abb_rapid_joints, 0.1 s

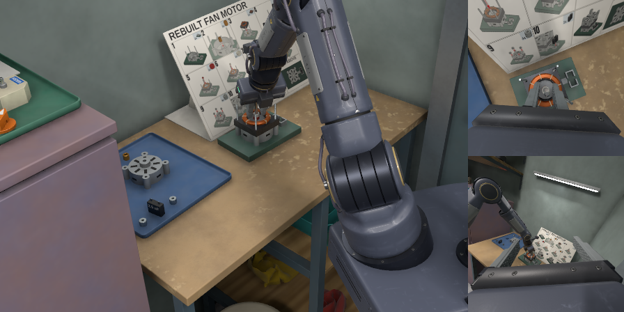R joints 11 -26 5 119 71 62 63, 349 -121 489, 55 83 -7, 78 -48 39, 110. L joints -18 37 -28 101 -6 18 2, 569 249 88, 44 2 -90, 5 -100 0, 25. Torso joints 569. Base. Camera -668 588 857, 80 -18 -58, -25 -97 -5
T_ROB_R: MoveAbsJ [10.7,-25.7,4.7,119.2,70.5,61.5,62.6], vmax, fine, tool0;
T_ROB_R: g_MoveTo 110.0;
T_ROB_L: MoveAbsJ [-17.7,37.0,-28.5,100.6,-6.0,18.1,1.6], vmax, fine, tool0;
T_ROB_L: g_MoveTo 24.8;
Set_torso [568.6];
Set_base [0.0,0.0,0.0];

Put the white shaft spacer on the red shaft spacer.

T_ROB_L: MoveAbsJ [-17.8,36.9,-28.5,100.5,-6.1,18.3,1.6], vmax, fine, tool0;
T_ROB_L: g_MoveTo 29.8;
